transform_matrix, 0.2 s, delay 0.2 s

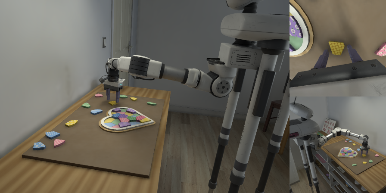R 796 -222 866, 0 0 -100, 93 -37 0, 60. Base. Camera 440 975 1332, 12 -94 -33, -99 -16 7
matrix: 0.372 0.928 0.002 0.796 0.928 -0.372 0.002 -0.222 0.003 0.002 -1.000 0.866; gripper: 0.060
base: 0.000 0.000 0.000

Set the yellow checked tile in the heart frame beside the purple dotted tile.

matrix: 0.374 0.928 0.003 0.797 0.928 -0.374 0.001 -0.221 0.002 0.002 -1.000 0.858
